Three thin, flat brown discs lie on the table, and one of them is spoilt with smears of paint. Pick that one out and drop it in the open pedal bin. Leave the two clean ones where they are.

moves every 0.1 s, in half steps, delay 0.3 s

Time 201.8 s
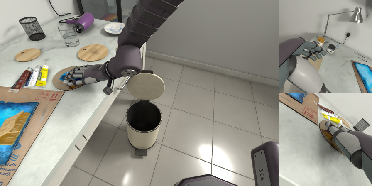C550 R455609347475596509409474532032t561618583i527659610m504671616r482661611l458636596e540489313 L438529166476553581596502527114t515524637i521391641m504391641r487390636l472389618e548449143

R550508487m500497504
R574506482i500500499
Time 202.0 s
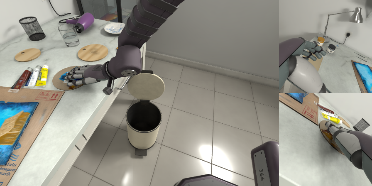C550 R455609346475596509409474532032t561618583i527660610m504672614r482661611l458636596e540489313 L438529166476553581596502527114t515524637i521391641m504391641r487390636l472389618e548449143

R594504478m500496506e509466477
R605502476i500499501m500495506
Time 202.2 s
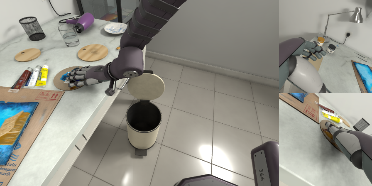C550 R457610346475596509409473532033t561618583i527660609m504673614r482662610l458636596e540489313 L438529166476553581596502527114t515524637i521391641m504391641r487390636l472389618e548449143

R610502474m500494506r499499501e509466477
R606502474m500494507r499499502e508472480
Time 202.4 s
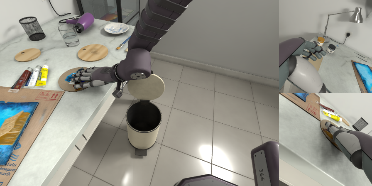C550 R466610344474596510409473531033t561618583i527660609m504673614r482662610l458636596e541485310 L439529166476553581596502527114t515524637i521391641m504391641r487390636l472389618e548449143

R598504476m500495506e509478486
R580504481m500495506r500499501
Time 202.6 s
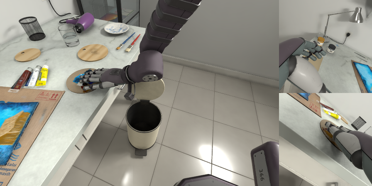C550 R473610342474596510409472531033t561618583i527660609m504673614r482662610l458636596e542483309 L439529166476553581596502527114t515524637i521391641m504391641r487390636l472389618e548449143

R561502486m500494506r500501499
R538490491m500494506
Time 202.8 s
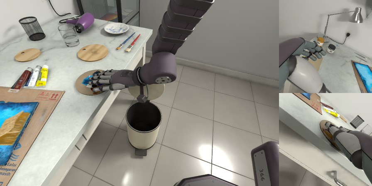C550 R484610340474596510409472531033t561618583i527660609m504673614r481662611l458636596e543479307 L439529166476553581596502527114t515524637i521391641m504391641r487390636l472389618e548449143

R520472496m500495505r500499500
R508444498m500495506
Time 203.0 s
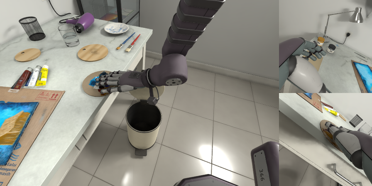C550 R490610338474596510409472531032t561618583i527660609m504672615r482662611l458636596e544478307 L439529166476553581596502527114t515524637i521391641m504391641r487390636l472389618e548449143

R502418499m500498502r500499500
R502424499m500502498
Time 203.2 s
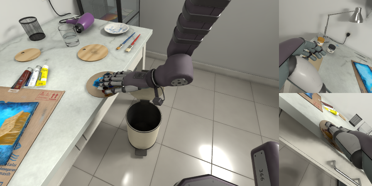C550 R492608338475596510409473532031t561618583i527660610m504669618r481662610l458636596e546476306 L438529166476553581596502527114t515524637i521391641m504391641r487390636l472389618e548449143

R502452499m500504496
hold
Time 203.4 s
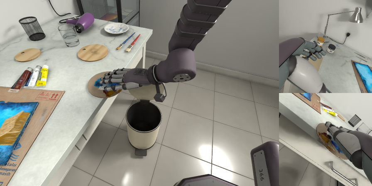C550 R492602338475597509409474532030t561618583i527659610m504667621r482661611l458636596e550471305 L438529166476553581596502527114t515524637i521391641m504391641r487390636l472389618e548449143

hold
hold
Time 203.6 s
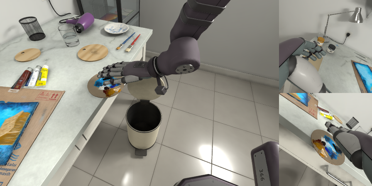C550 R492596338476597509409474532031t561618583i527659610m504669618r482661610l458636596e554467304 L439529166476553581596502527114t515524637i521391641m504391641r487390636l472389618e548449143

hold
Rt505497501i500497503m500499500
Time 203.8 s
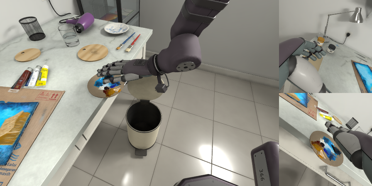C550 R492596338476597509409474532032t561618583i527659610m504671617r482661610l458636596e555466304 L438529166476553581596502527114t515524637i521391641m504391641r487390636l472389618e548449143

Rt525474515i498485514m500491508r501497504l501499501
Rt526437537i496468524m500476518r502486513l503495506
Rt496403552i495462524m500453521r504472520l507492510
